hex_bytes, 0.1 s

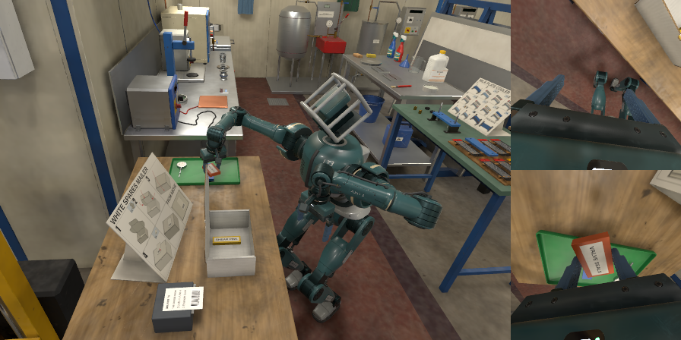R -167 804 1232, -13 97 20, -84 0 -54, 55. L 227 727 780, 0 100 0, -58 0 81, 110. Base. Camera 1721, 3 55 84, 100 -5 0

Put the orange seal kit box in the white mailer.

95881F7717D37FF71C865800800800800800800000800800800
